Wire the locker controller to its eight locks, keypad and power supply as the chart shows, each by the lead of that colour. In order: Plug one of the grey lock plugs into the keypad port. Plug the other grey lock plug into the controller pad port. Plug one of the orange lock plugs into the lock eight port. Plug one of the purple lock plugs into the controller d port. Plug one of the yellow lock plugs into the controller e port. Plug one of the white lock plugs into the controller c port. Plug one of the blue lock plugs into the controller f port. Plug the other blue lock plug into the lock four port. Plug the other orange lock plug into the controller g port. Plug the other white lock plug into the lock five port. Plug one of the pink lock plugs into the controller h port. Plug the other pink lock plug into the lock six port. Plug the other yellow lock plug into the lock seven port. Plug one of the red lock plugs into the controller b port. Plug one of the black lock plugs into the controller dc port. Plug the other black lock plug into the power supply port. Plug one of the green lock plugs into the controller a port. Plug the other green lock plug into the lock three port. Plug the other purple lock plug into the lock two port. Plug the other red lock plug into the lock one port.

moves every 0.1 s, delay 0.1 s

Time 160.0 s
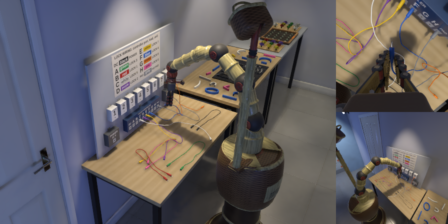C532 R509804764492600500489499599010e581684700

R505471448499510499500
R503483442499510500500
R502488440499511500500
R502490439499511500500
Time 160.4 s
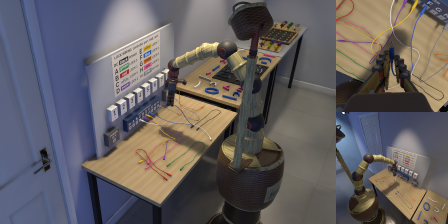C532 R510796741492600501504499600010e589674685

R501490439499510501500
R501490439499510501500
R499490442499511501500
R489490458499514500500
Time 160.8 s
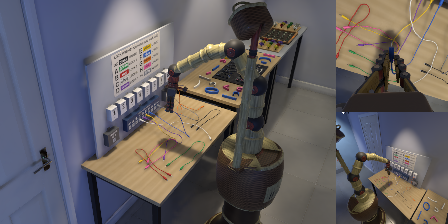C532 R510792716491600503520498598010e596669672

R478491481498516499500
R470494514498514499500
R467498540498510500500
R468499552499508500500
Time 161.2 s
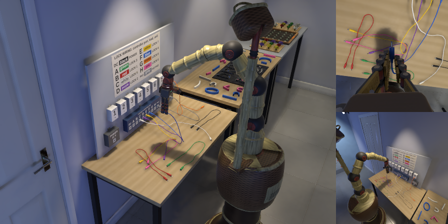C532 R498790719494600502538500592010e587673676

R470498552500508500500
R470497550501507500500
R469499548501507500500
R468504543501505500500
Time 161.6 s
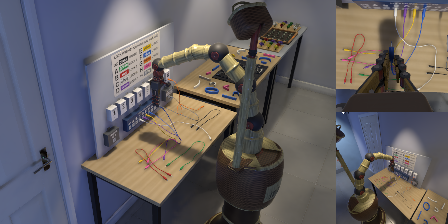C532 R483791742496600502549500587010e572682689

R467508536501503501500
R472507525
R480502514
R490498506502500501500
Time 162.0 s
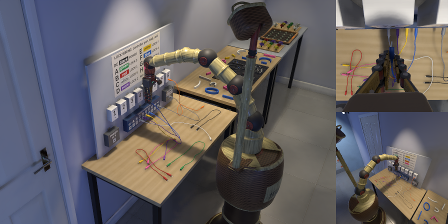C532 R472794752496600502551500586010e562693697

hold
hold
hold
hold
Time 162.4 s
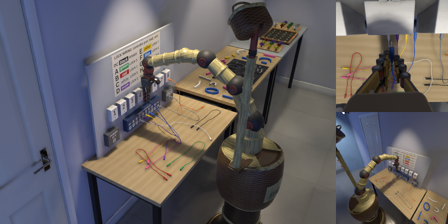C532 R472794752495600503551499586010e561693697

R496499503499500500500
R492499505499499500500
R491499505
R493498505
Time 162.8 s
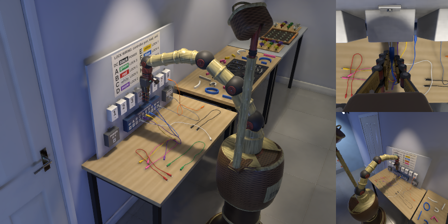C532 R468794754496600502550500587010e558696698

R496497504
R495497504
R491497506
R490497507
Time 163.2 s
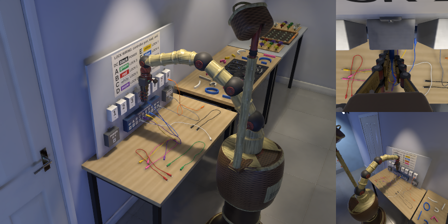C532 R466794755497600502550500587010e556699700

R491497506
R490497507
hold
hold
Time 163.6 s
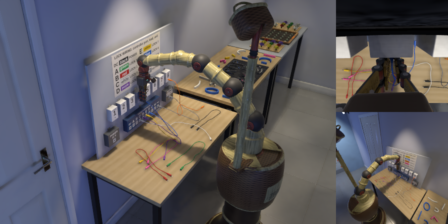C532 R465794756498600501550500587010e553703701

R496497503
R499498502
R499498501
hold
